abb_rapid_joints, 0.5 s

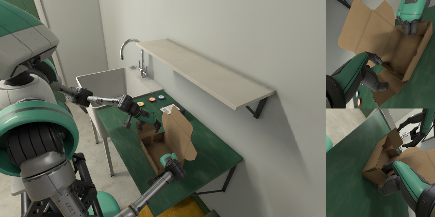R joints 4 36 -9 100 71 -67 -80, 440 -221 43, 31 3 -95, 14 99 8, 23, tips 15 27 125, 23 65 125, 6 66 125, -10 40 66, -22 39 59. L joints 39 20 -59 111 12 -85 26, 446 -10 137, 15 23 -96, -85 53 0, 64, tips 15 -7 124, 24 -87 125, 6 -86 125, -10 -41 66, -21 -39 59. Torso joints 371. Base. Camera 99 -642 807, 45 67 -59, 84 -53 5
T_ROB_R: MoveAbsJ [3.8,36.0,-8.6,100.0,71.4,-67.3,-80.2], vmax, fine, tool0;
T_ROB_R: g_MoveTo 23.2;
T_ROB_R: Set_thumb [14.9,27.4,124.7];
T_ROB_R: Set_index [23.3,65.3,125.0];
T_ROB_R: Set_middle [5.9,66.0,125.5];
T_ROB_R: Set_ring [-9.8,40.2,66.2];
T_ROB_R: Set_little [-21.6,38.9,59.4];
T_ROB_L: MoveAbsJ [38.5,20.2,-58.9,110.6,12.4,-85.4,25.9], vmax, fine, tool0;
T_ROB_L: g_MoveTo 64.3;
T_ROB_L: Set_thumb [14.5,-7.0,124.0];
T_ROB_L: Set_index [23.5,-86.6,125.3];
T_ROB_L: Set_middle [6.1,-86.1,125.2];
T_ROB_L: Set_ring [-9.9,-40.5,65.7];
T_ROB_L: Set_little [-21.2,-39.1,59.4];
Set_torso [370.5];
Set_base [0.0,0.0,0.0];

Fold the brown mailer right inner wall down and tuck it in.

T_ROB_R: MoveAbsJ [3.9,35.9,-8.6,99.5,71.5,-67.2,-80.6], vmax, fine, tool0;
T_ROB_R: Set_thumb [15.0,27.4,124.8];
T_ROB_R: Set_index [23.3,65.0,125.0];
T_ROB_R: Set_ring [-10.8,40.3,67.0];
T_ROB_R: Set_little [-20.9,38.9,58.5];
T_ROB_L: MoveAbsJ [29.7,19.6,-64.5,113.0,-15.8,-84.6,46.4], vmax, fine, tool0;
T_ROB_L: g_MoveTo 93.0;
T_ROB_L: Set_thumb [15.5,9.2,124.0];
T_ROB_L: Set_index [23.5,-103.2,125.4];
T_ROB_L: Set_middle [6.1,-103.8,125.3];
T_ROB_L: Set_ring [-9.9,-40.5,65.0];
T_ROB_L: Set_little [-20.8,-39.1,59.4];
Set_base [0.0,-0.1,0.0];
